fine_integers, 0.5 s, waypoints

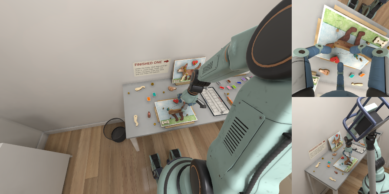R 327 -125 90, 0 0 -100, 14 99 0, 51, tips 0 -33 135, 29 17 135, -29 17 134. Base. Camera 46 195 665, 57 -12 -81, -21 -98 0
32690,-12532,8997,2256,31298,-64,5086,0,-3324,13484,2916,1720,13468,-2869,1668,13437,0,0,0

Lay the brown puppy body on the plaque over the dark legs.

32363,-10490,9297,11584,29155,-11,5122,0,-3370,13415,2920,1733,13460,-2874,1643,13459,-7,-10,1
